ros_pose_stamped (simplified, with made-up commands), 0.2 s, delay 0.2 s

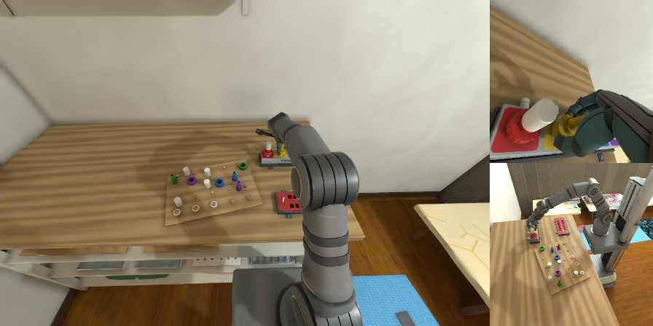R 596 -15 66, -2 2 -100, 81 -59 -3, 27, tips 14 19 104, 20 59 105, 5 58 105. Base. Camera 20 157 584, 70 -2 -72, -3 -100 0
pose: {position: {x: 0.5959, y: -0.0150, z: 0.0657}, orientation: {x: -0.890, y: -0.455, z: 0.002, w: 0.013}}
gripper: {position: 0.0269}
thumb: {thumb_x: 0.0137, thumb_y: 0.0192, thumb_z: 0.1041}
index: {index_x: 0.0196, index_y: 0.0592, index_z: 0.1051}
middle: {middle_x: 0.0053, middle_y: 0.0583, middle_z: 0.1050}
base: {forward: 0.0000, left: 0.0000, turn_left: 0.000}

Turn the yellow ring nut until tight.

pose: {position: {x: 0.5967, y: -0.0146, z: 0.0678}, orientation: {x: -1.000, y: 0.008, z: 0.002, w: 0.001}}
gripper: {position: 0.0119}
thumb: {thumb_x: 0.0152, thumb_y: 0.0344, thumb_z: 0.1002}
index: {index_x: 0.0184, index_y: 0.0499, index_z: 0.1026}
middle: {middle_x: 0.0052, middle_y: 0.0506, middle_z: 0.1025}
base: {forward: 0.0001, left: 0.0000, turn_left: 0.000}
